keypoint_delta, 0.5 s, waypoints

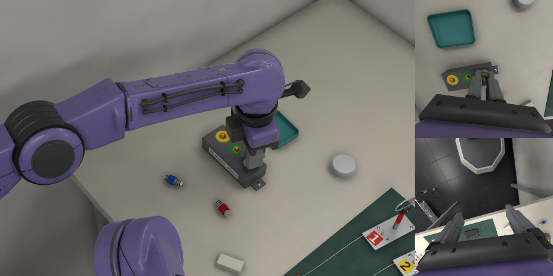R -44 823 318, 0 100 0, -55 0 84, 94. L 116 969 704, 5 100 2, 33 1 -94, 15. Camera 1021, 3 79 61, 100 -4 0

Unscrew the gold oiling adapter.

R500500500 L501501500517498527482501474
